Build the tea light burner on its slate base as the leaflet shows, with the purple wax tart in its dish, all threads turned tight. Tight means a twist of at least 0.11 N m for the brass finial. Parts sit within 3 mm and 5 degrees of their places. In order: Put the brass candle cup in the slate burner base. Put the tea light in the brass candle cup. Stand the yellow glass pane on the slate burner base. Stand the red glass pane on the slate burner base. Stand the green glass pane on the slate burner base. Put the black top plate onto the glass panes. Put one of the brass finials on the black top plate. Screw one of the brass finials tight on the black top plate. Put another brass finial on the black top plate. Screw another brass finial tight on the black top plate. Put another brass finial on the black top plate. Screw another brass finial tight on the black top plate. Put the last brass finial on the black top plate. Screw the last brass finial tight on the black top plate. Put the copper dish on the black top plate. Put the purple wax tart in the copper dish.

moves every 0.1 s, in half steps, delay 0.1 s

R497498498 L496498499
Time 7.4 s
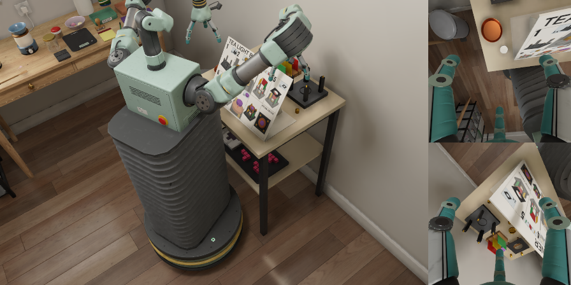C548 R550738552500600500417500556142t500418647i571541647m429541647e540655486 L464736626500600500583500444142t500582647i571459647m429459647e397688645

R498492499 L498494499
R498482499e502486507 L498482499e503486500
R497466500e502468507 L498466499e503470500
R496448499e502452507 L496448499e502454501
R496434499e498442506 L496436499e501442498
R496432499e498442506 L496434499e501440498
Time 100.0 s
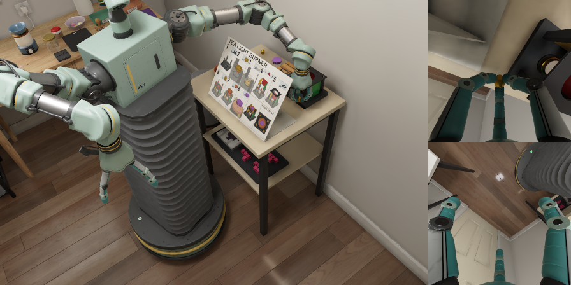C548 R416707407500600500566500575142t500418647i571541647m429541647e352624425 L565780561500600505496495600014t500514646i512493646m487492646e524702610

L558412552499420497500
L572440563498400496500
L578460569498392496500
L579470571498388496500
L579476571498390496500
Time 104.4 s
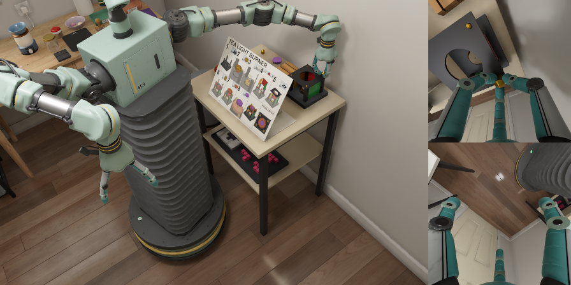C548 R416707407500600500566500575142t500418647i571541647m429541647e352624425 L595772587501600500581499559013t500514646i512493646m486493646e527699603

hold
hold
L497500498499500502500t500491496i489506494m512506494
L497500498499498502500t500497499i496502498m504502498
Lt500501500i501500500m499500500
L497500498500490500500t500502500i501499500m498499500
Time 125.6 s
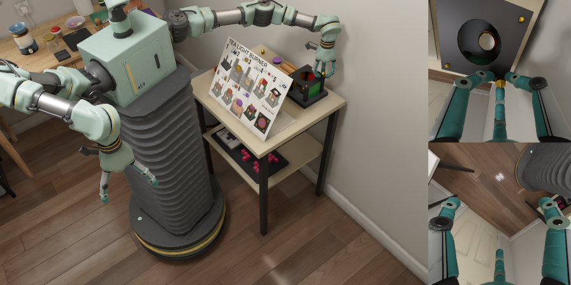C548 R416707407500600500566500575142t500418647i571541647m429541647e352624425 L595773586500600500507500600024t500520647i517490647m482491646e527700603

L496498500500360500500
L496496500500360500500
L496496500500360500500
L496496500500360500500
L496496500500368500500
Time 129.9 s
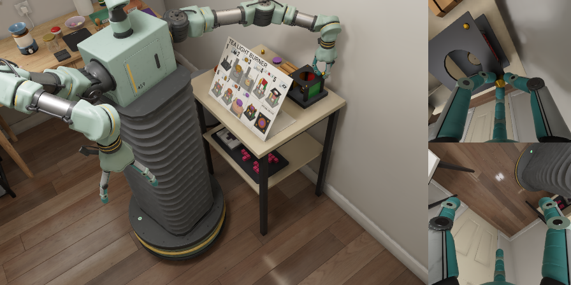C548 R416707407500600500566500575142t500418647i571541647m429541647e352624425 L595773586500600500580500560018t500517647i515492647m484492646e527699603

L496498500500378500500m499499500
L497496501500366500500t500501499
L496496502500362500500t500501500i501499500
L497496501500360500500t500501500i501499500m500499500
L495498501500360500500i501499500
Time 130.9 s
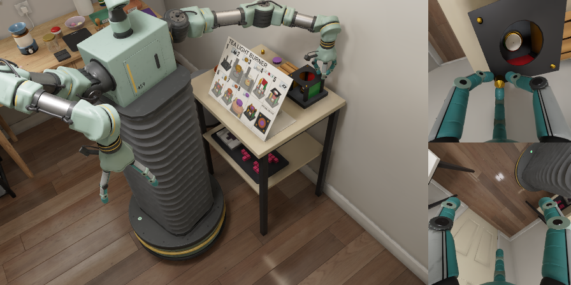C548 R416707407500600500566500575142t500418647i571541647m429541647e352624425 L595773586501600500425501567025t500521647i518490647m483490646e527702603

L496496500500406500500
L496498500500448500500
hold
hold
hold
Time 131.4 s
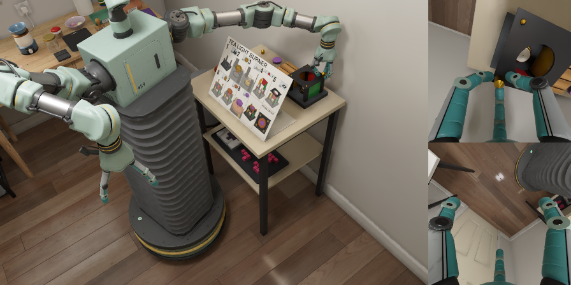C548 R416707407500600500566500575142t500418647i571541647m429541647e352624425 L595773586500600500401500511025t500521647i518490647m483490646e527702603

hold
Lt500494500i495502500m503502501
hold
Lt500494500i495503500m504502500
Lt500494500i495503500m505503500
Lt500497498i497502498m504502498
Lt500493495i491506494m510506494
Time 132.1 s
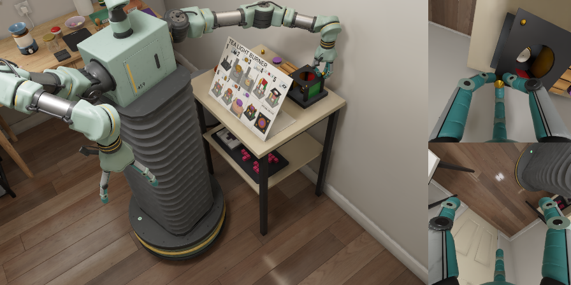C548 R416707407500600500566500575142t500418647i571541647m429541647e352624425 L595773586500600500401500511016t500515648i514492648m485492648e527702603

Lt500488493i485509490m516509490
Lt500487493i483510490m517510490
L496494500500524500500i484509491m516509491
L496494500501568498500
L496494500501608498500
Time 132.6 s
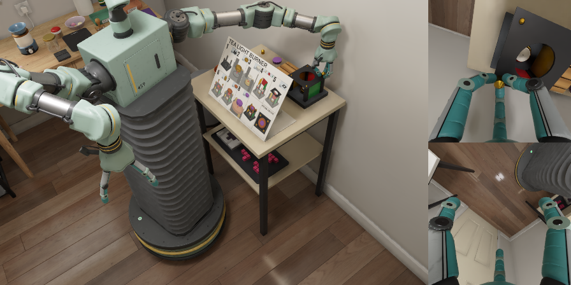C548 R416707407500600500566500575142t500418647i571541647m429541647e352624425 L595773586500600500401500513014t500514646i513492646m486493646e527702603

L496494500501630498500
L497494498500638500500
L497494498500640500500
L497494498500642500500
L497494498500642500500
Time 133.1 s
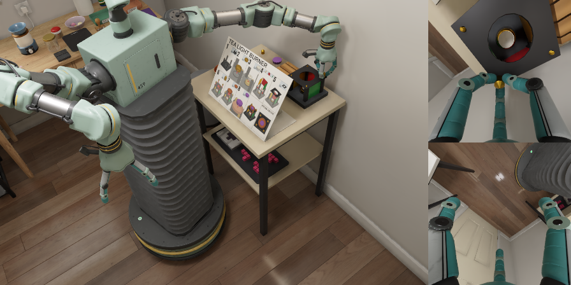C548 R416707407500600500566500575142t500418647i571541647m429541647e352624425 L595773587500600500455500589014t500514646i512492646m486493646e527701603

L497494498501642498500
L497494498501640498500m517507491
L495494497501640498500
L495494497500640500500
L495494497500618500500
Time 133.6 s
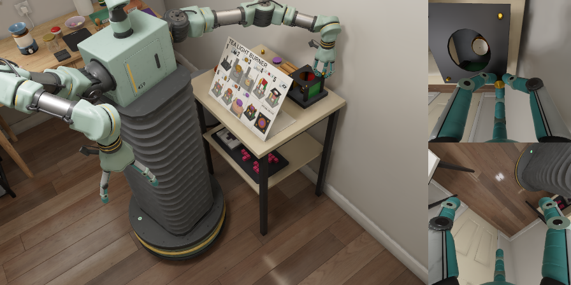C548 R416707407500600500566500575142t500418647i571541647m429541647e352624425 L595773587501600500551500586014t500514646i512493646m486493646e527700603

L495494497500574500500
hold
hold
hold
hold
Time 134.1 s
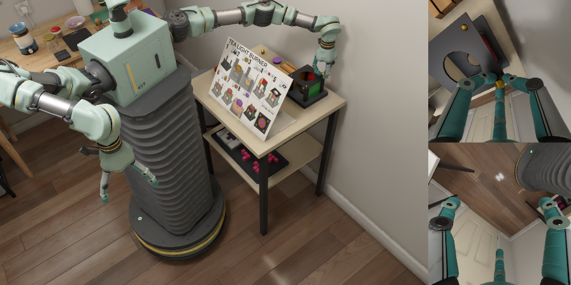C548 R416707407500600500566500575142t500418647i571541647m429541647e352624425 L595773587501600500582500557014t500514646i512493646m486493646e527700603

Lt500490496i489507494m513505494
Lt500497499i496502498m505502498
L495494497500496500500t500501500i501500500m499500500
L495494497500488500500t500502500i502499500m498499500
L494494499500450500500t500502499i502498499m497498499
L496496500500410500500t500502499i502498500m497498500
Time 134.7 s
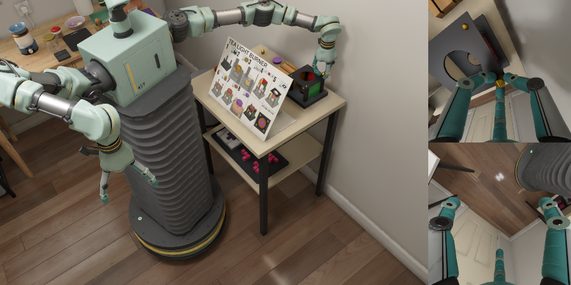C548 R416707407500600500566500575142t500418647i571541647m429541647e352624425 L595773586500600500581500558018t500517647i515492647m485493647e527700603

L496496502500378500500t500502499i502498500
L497498501500366500500
L496496500498362499500
L496498500498362499500m500499500e502500497
L497496501500360500500i501500500
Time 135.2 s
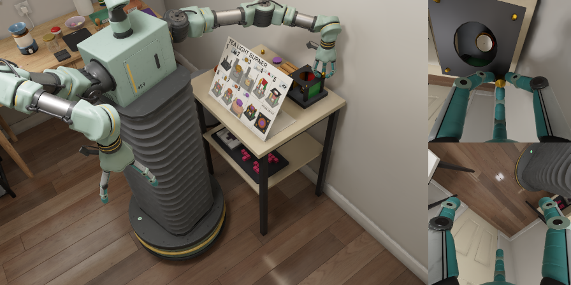C548 R416707407500600500566500575142t500418647i571541647m429541647e352624425 L595773586500600500516500599024t500520646i517490646m482491647e527701603

L497496501499360502500m500499500
L496496500499360502500
L496496500500360500500
L496496500500360500500
L496496500500368500500
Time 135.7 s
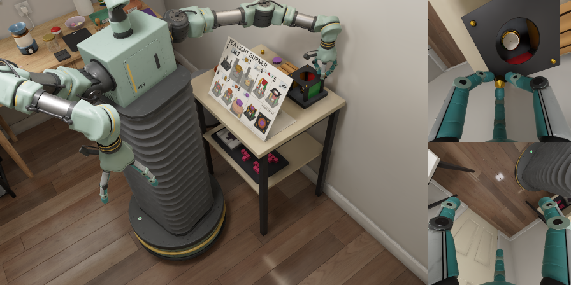C548 R416707407500600500566500575142t500418647i571541647m429541647e352624425 L595773586500600500426500567025t500520646i518490646m482490647e527701603

L496496500498406499500
L497496501500448500500
L497496501
hold
hold
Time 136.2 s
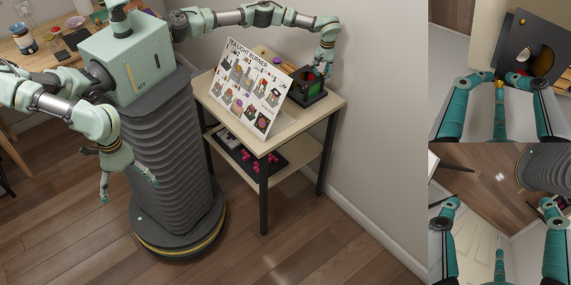C548 R416707407500600500566500575142t500418647i571541647m429541647e352624425 L595773586500600500401500512025t500520646i518490646m482490647e527701603

hold
Lt500496500i496502500m504502500
hold
Li496502500m505502500
Lt500496501i496502500m502501500
Li499500500m500500499
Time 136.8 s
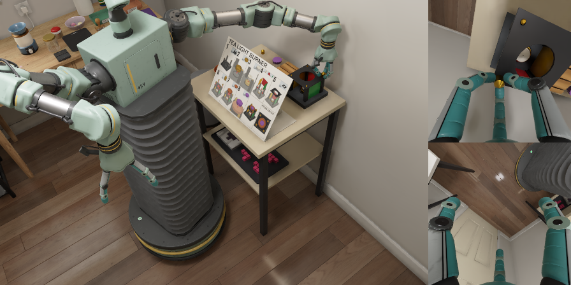C548 R416707407500600500566500575142t500418647i571541647m429541647e352624425 L595773586500600500401500511018t500517646i515492647m485491647e527701602

Lt500500499i498501499m503501499
Lt500496497i492504496m509505496
Lt500491495i486508492m515509492
Lt500488494i483510490m518510490
hold
L496496500500524500500
L496496500501566498500i484508491
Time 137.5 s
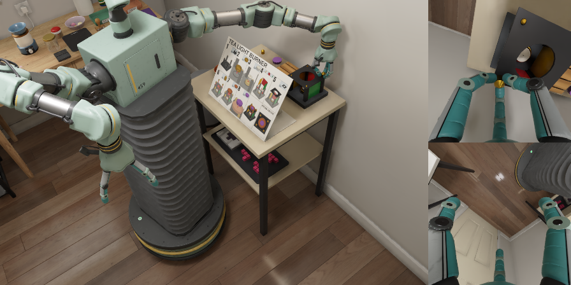C548 R416707407500600500566500575142t500418647i571541647m429541647e352624425 L595773586500600500401500511014t500514646i513493646m487493646e527702602

L496496500501608498500
L496496500500630500500
L496496500500638500500
L496496500500640500500
L496494500500642500500
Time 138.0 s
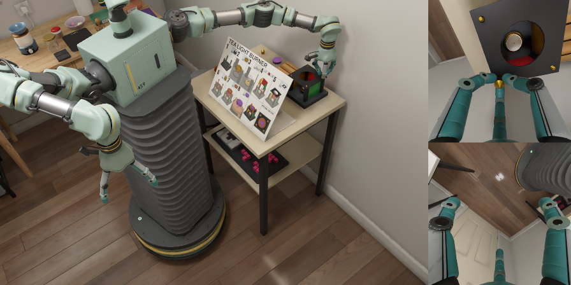C548 R416707407500600500566500575142t500418647i571541647m429541647e352624425 L595773586500600500430500571014t500514646i513493646m486493646e527701603

L497494498501642498500
L497496498501642498500
L497496498501640498500
L497496498500640500500
L497496498500640500500
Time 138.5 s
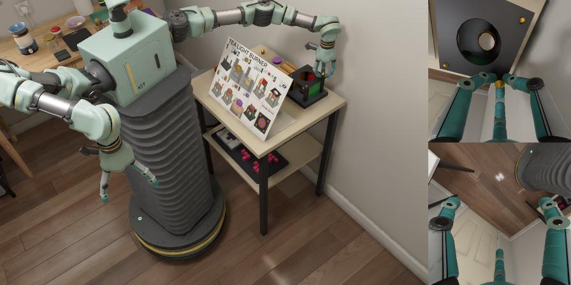C548 R416707407500600500566500575142t500418647i571541647m429541647e352624425 L595773587501600500524500597014t500514646i512493646m486493646e527700603

L495496497500618500500i485509491m518507490
L495496497500574500500
L494494499500534500500
hold
hold
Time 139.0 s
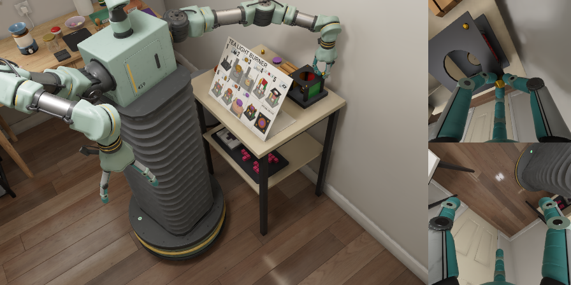C548 R416707407500600500566500575142t500418647i571541647m429541647e352624425 L595773587500600500582500557014t500515646i513494646m487493646e528699603

hold
Lt500491496i488506494m513505494
L495496497500496500500t500497499i496502498m505502498
Lt500501500i501500500m499500500
L495496497500488500500t500502500i502499500m498499500
L496496500500452500500t500503500i502498500m497498500
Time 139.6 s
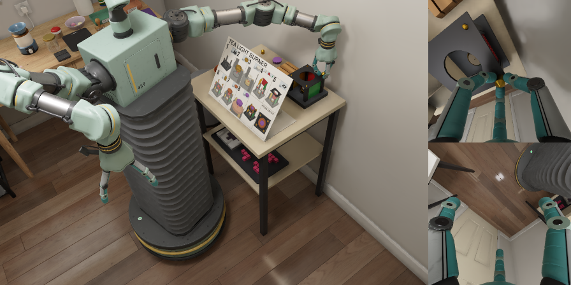C548 R416707407500600500566500575142t500418647i571541647m429541647e352624425 L595773586500600500582500557016t500516646i514493646m486493647e528699603

L496496500500410500500i502498500
L497496501500378500500t500501499
L497496501500364500500
L496496502500362500500
L496496500500360500500i501499500m499499500
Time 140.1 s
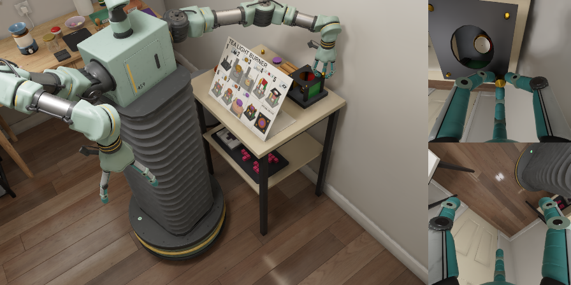C548 R416707407500600500566500575142t500418647i571541647m429541647e352624425 L595773586500600500526500597022t500519646i517491647m483491647e527700603

L496496500500360500500t500501501
L496496500500360500500i501499500
L496498500500360500500m500499500
L497496501498360499500
L497496501498360499500
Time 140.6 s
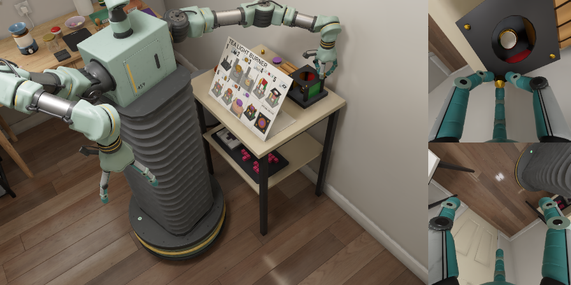C548 R416707407500600500566500575142t500418647i571541647m429541647e352624425 L595773586500600500433500574025t500520647i518490647m482490647e527701603

L497496501498368499500
L496496500500406500500
L496496500500448500500
hold
hold
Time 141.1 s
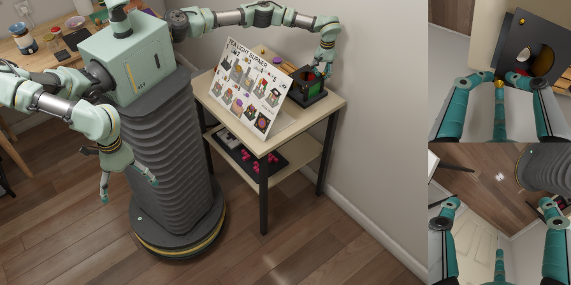C548 R416707407500600500566500575142t500418647i571541647m429541647e352624425 L595773586501600500401501512025t500520647i518490647m482490647e527702603

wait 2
Lt500495500i496502500m505503500
hold
Lt500495500i495502500m505503500
Lt500495500i495502500m501500500
Lt500497500i499500500
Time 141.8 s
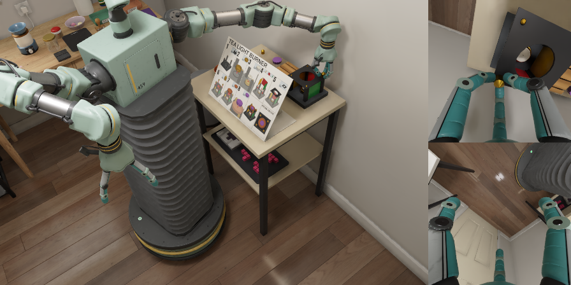C548 R416707407500600500566500575142t500418647i571541647m429541647e352624425 L595773586501600500401501511017t500515647i515492647m486492648e527702603

Lt500495497i493504496m508505495
Lt500492495i489507493m514508492
Lt500491495i488507493m514509492
L497496498500524500500t500492496
L497496498500568500500m513507494
L497496498500608500500
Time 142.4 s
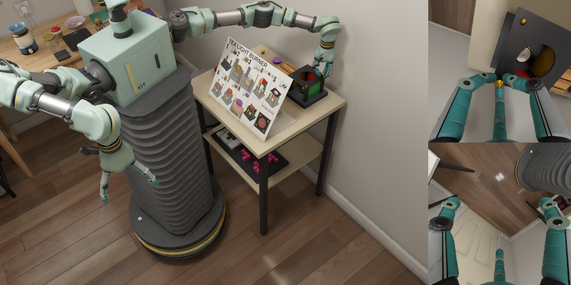C548 R416707407500600500566500575142t500418647i571541647m429541647e352624425 L595773586500600500401501513014t500514646i513493646m486493646e527702603

L496496500500630500500
L497496498500638500500t500491496i488507494m514507493
L497496498500640500500t500490495i487508493m516508492
L497496498501640498500t500488494i485508491m518508490
L497496498501642498500i484508491m518509490
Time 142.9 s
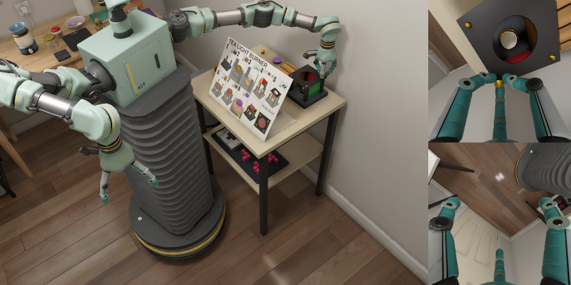C548 R416707407500600500566500575142t500418647i571541647m429541647e352624425 L595773587500600500446500584014t500514646i513493646m486493647e527701603

L497496498501642498500
L495496497500642500500i485508491
L495496497500640500500
L495496497500640500500
L495496497500616500500
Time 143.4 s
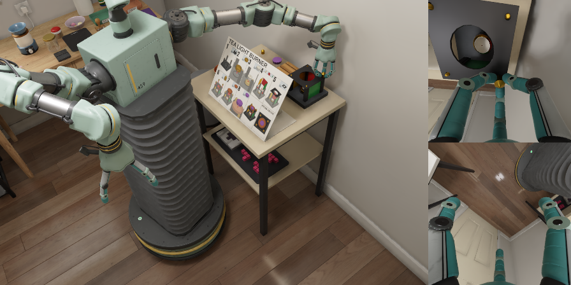C548 R416707407500600500566500575142t500418647i571541647m429541647e352624425 L595773587501600500543500590013t500514646i513493646m486493647e527700603

L494496499500574500500
hold
L494496499500512500500
hold
hold
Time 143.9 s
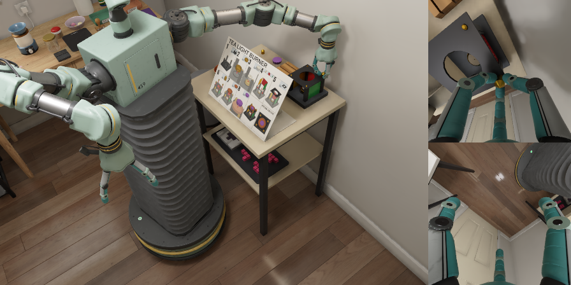C548 R416707407500600500566500575142t500418647i571541647m429541647e352624425 L595773587500600500582500557013t500515646i513493646m487494647e527699603

hold
L495496497500498500500t500490495i488506494m514505493
L495496497500496500500t500497498i496502498m505502498
L495496497500494500500t500501500i501500500m499500500
L494496499500488500500t500502500i502499500m498499500
L496496500500452500500t500502500i502498500m497498500
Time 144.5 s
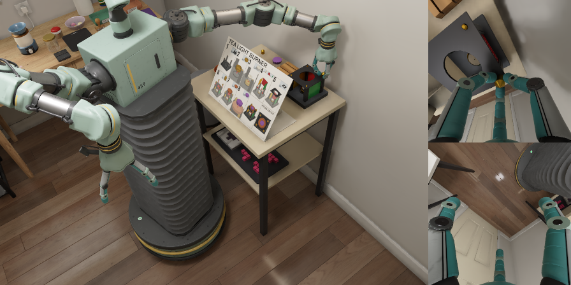C548 R416707407500600500566500575142t500418647i571541647m429541647e352624425 L595773586500600500582500557016t500516647i514494646m486493647e527699603

L496496500500410500500t500503500i503497500m497498500
L497496501500378500500i502498500m497498500
L497496501500366500500
L497496501500362500500m499499500
L495496501500360500500i501499500m500499500
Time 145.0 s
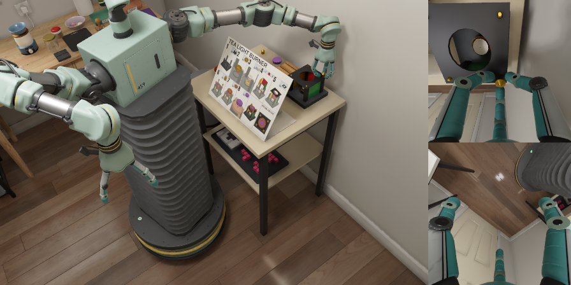C548 R416707407500600500566500575142t500418647i571541647m429541647e352624425 L595773586500600500536500593024t500520647i517491646m482491647e527700603

L496496500500360500500
L496496500498360499500
L497496501498360499500
L496496500498360499500
L496496500499360502500
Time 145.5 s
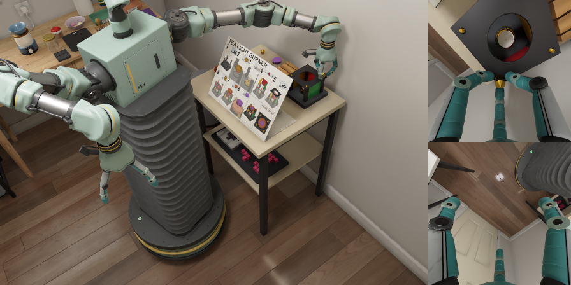C548 R416707407500600500566500575142t500418647i571541647m429541647e352624425 L595773586501600500440501580025t500520647i518490646m482490647e527701603

L496496500499368502500
L496498500500406500500
L497498501500448500500
hold
hold
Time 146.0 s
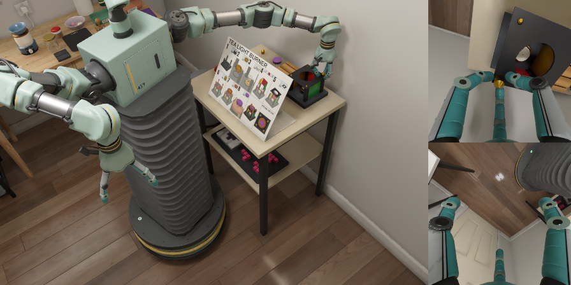C548 R416707407500600500566500575142t500418647i571541647m429541647e352624425 L595773586500600500401500515025t500520647i518490646m482490647e527702603

hold
hold
Lt500494500i496502500m505502500
hold
Lt500494500i496502500m505503500
Li495502500m501501500
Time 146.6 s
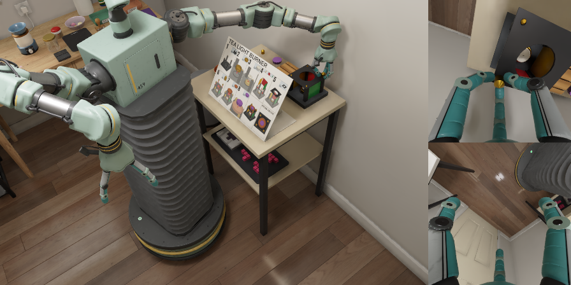C548 R416707407500600500566500575142t500418647i571541647m429541647e352624425 L595773586500600500401500511018t500516647i516491647m485491647e527702603

Lt500499499i495502500
Lt500494497i494503497m508505496
Lt500490495i490506494m513508493
Lt500489495i489506493m514508492
L496496500500524500500
L496494500501568498500i490506494m513507493
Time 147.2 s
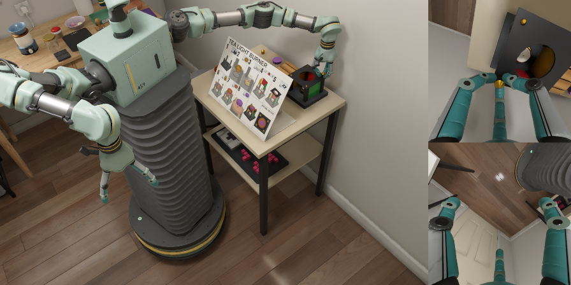C548 R416707407500600500566500575142t500418647i571541647m429541647e352624425 L595773586500600500401500511014t500514647i513493646m486492647e527702603

L496494500501608498500
L497494498501630498500
L497494498500638500500i489507493m514508492
L497494498500640500500t500488494i487508492m515509491
L497494498500640500500t500487493i486509491m517509490
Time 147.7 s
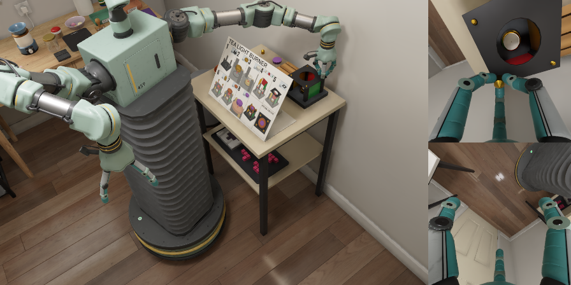C548 R416707407500600500566500575142t500418647i571541647m429541647e352624425 L595773587500600500438500578014t500514647i513493646m486493647e527701603

L497494498501642498500t500486493m518509490
L497494498501642498500i486509491
L495494497500642500500
L495494497500640500500
L495494497500640500500
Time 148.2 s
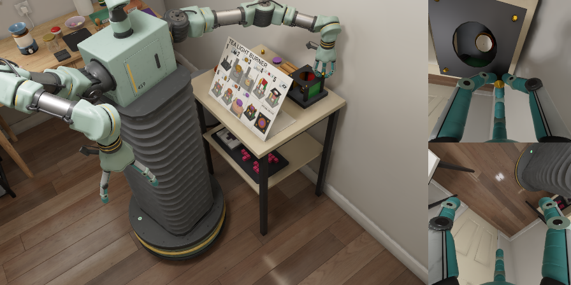C548 R416707407500600500566500575142t500418647i571541647m429541647e352624425 L595773587500600500533500594013t500514647i513493646m486493647e527700603

L495494497500616500500
L495494497500574500500
hold
hold
hold
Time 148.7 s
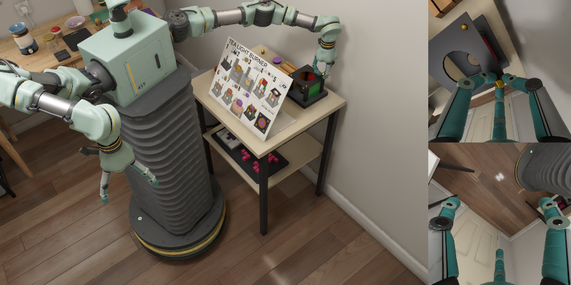C548 R416707407500600500566500575142t500418647i571541647m429541647e352624425 L596773587500600500582500557013t500514647i513493646m487493647e527700602

hold
Lt500490495i489506494m513507493
L492494498500498500500t500496498i496502498m505503498
L492494498500496500500t500501500i501500500m499500500
L494494499500488500500t500502500i502499500m498499500
L494496499500450500500t500502500i502498500m497498500
L496496500500410500500t500503500i503497500m497497500
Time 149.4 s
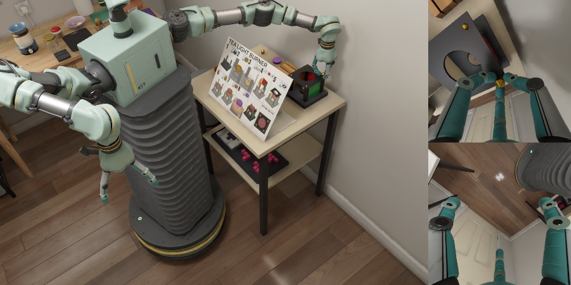C548 R416707407500600500566500575142t500418647i571541647m429541647e352624425 L595773586500600500581500558018t500517647i515493646m485493647e527700603

L496498500498378499500t500503499
L497496501498366499500t500503499
L497496501500362500500t500501499
L497496501499360502500
L496496500499360502500
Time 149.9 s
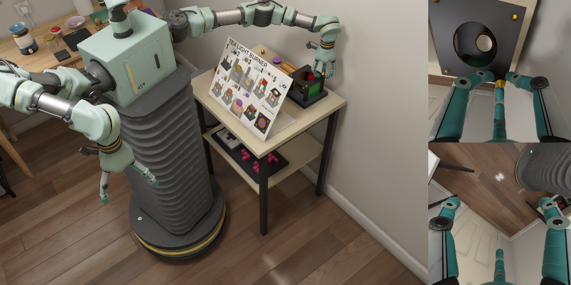C548 R416707407500600500566500575142t500418647i571541647m429541647e352624425 L595773586501600500516500599025t500521646i518490646m482490647e527700603

L496496500500360500500
L496496500500360500500e504500493
L496496500500360500500
L497496501500360500500
L497496501498368499500
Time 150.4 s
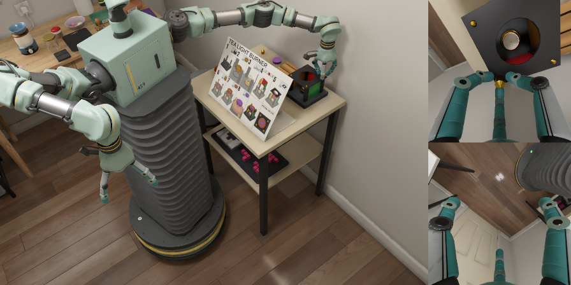C548 R416707407500600500566500575142t500418647i571541647m429541647e352624425 L595773586500600500425500567025t500521646i518490646m482490647e527701603

L496498500498406499500
L496498500500448500500
hold
hold
hold
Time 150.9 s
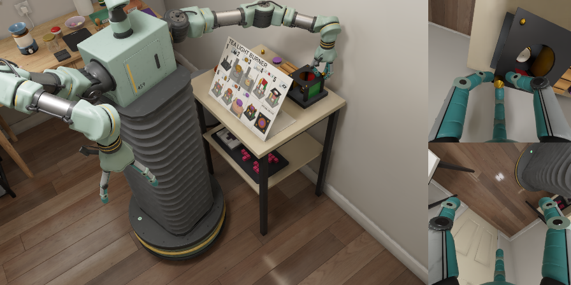C548 R416707407500600500566500575142t500418647i571541647m429541647e352624425 L595773586500600500401500511025t500521646i518490646m482490647e527702603

hold
Lt500496500i496502500m505503499
hold
Lt500496500i496502500m505503499
Lt500496500i496502500m500500499
Lt500496500i499500500m499500500
